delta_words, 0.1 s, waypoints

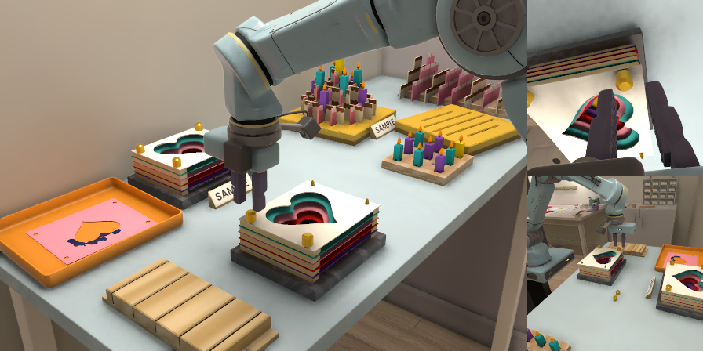R -17 359 689, 0 100 0, -75 0 66, 24. Base. Camera 1264, -1 42 91, 100 2 0

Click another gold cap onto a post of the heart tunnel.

R right 32 up 26 away 70 tipaway 0 B499500500
